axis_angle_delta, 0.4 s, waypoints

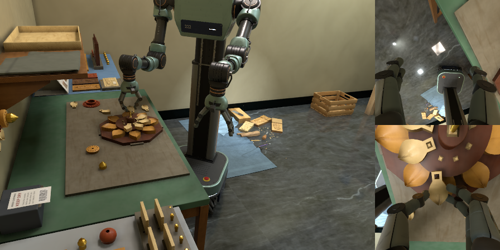R 482 -241 84, -1 0 -100, 69 -72 -1, 29, tips 0 -23 145, 12 25 147, -12 22 146. L 656 237 160, 0 0 -100, 0 -100 0, 126, tips 0 75 145, 12 -74 147, -12 -74 147. Base. Camera 1688 456 720, -84 -27 -47, -33 94 5

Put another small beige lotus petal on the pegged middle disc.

right position: 2.5 3.0 0.0; rotation: -0.01 -0.02 -1.00 26.1; gripper: 1.4; thumb: 0.0 1.2 -0.4; index: 0.0 -1.3 -0.3; middle: 0.0 -0.8 -0.2
left position: 0.0 0.0 0.0; rotation: -0.25 0.97 0.01 0.1
base: 0.0 0.0 0.0
